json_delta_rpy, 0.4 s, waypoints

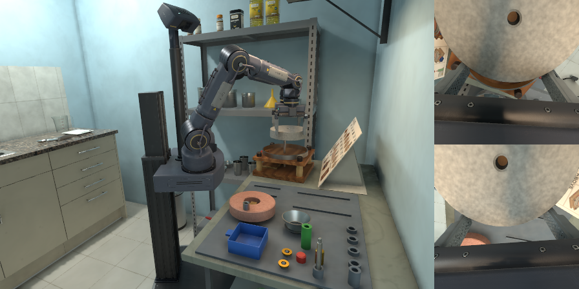R 486 -109 250, -1 -4 -100, 100 -9 -1, 110. L 502 35 251, 0 3 -100, -100 9 0, 110. Base. Camera 180 -1244 503, -2 97 -25, 100 1 -5

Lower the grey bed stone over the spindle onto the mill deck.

{"right": {"position": {"x": 3.2, "y": 15.5, "z": 2.0}, "rotation": {"roll": 2.1, "pitch": -1.3, "yaw": 0.4}}, "left": {"position": {"x": -1.0, "y": -10.3, "z": 1.6}, "rotation": {"roll": -2.2, "pitch": -0.1, "yaw": 0.0}}, "base": {"forward": -0.1, "left": -0.1, "turn_left": 0.0}}
